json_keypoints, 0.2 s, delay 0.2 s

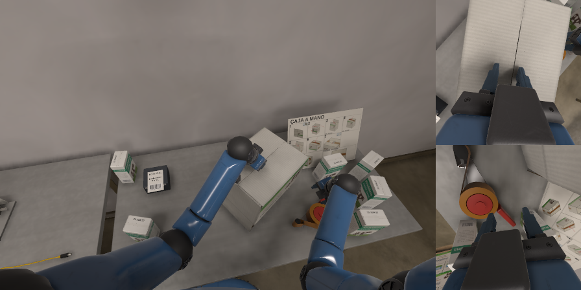R 487 -442 152, 30 -7 -95, 89 38 25, 60. L 543 -150 321, 37 -39 -84, -72 -69 0, 40. Base. Head 0 52. Camera 105 1 975, 62 0 -78, 0 -100 0
{"right": {"points": [451.4, -432.7, 266.7, 451.4, -456.8, 142.6, 522.3, -426.5, 162.2]}, "left": {"points": [498.5, -103.7, 422.8, 521.6, -170.8, 321.4, 564.8, -129.3, 321.5]}, "base": [0.0, 0.0, 0.000], "head": [0.001, 0.900]}

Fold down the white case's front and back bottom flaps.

{"right": {"points": [460.4, -462.7, 201.6, 462.9, -522.2, 90.1, 520.1, -466.9, 90.3]}, "left": {"points": [499.6, -104.2, 418.3, 521.9, -171.0, 316.6, 565.0, -129.4, 316.4]}, "base": [0.1, 0.1, 0.000]}
